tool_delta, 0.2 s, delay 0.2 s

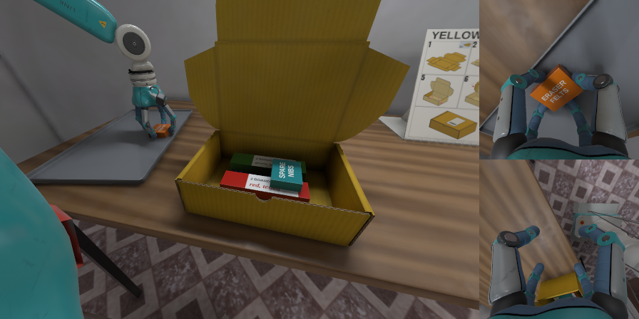R 363 97 40, 0 100 -1, -99 0 -11, 79, tips 0 -46 123, 46 0 123, 0 46 123, -46 0 123. L -247 220 463, 0 100 -1, -2 -1 -100, 55, tips 0 34 123, 34 0 123, 0 -34 122, -23 0 122. Base. Head 40 36. Camera 1021, 0 59 81, 100 0 0

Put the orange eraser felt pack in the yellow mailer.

R500500500500500500501t500500500i501500500m500500500r500500500 L510514425500500501485t500487496i479500493m500519494r518500492 B500500500 E500500
